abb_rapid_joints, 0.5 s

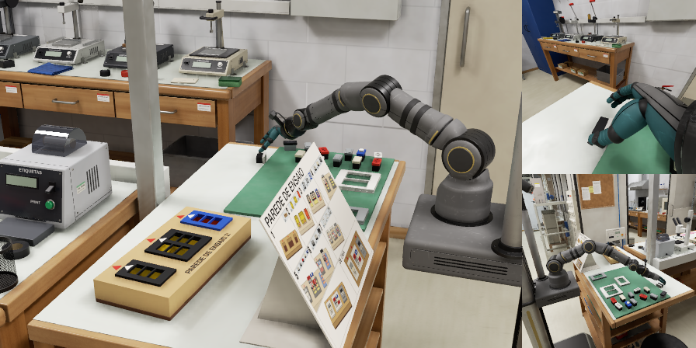R joints 16 60 -18 63 21 4 55, 687 -305 53, 68 15 -72, 22 -98 1, 63, tips 12 1 104, 17 77 105, 3 77 105. Torso joints 586. Base. Camera 20 1636 793, 30 -87 -38, -95 -33 0
MoveAbsJ [16.3,60.1,-18.0,63.1,20.7,4.2,55.1], vmax, fine, tool0;
g_MoveTo 62.6;
Set_thumb [12.2,1.4,104.4];
Set_index [17.4,76.7,105.1];
Set_middle [3.4,76.5,104.9];
Set_torso [586.4];
Set_base [0.0,0.0,0.0];

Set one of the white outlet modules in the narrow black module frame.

MoveAbsJ [15.5,63.3,-19.3,61.3,21.5,3.3,56.4], vmax, fine, tool0;
g_MoveTo 57.0;
Set_thumb [12.6,4.1,104.4];
Set_index [17.4,74.2,105.1];
Set_middle [3.4,74.5,104.9];
Set_base [0.0,0.1,0.0];
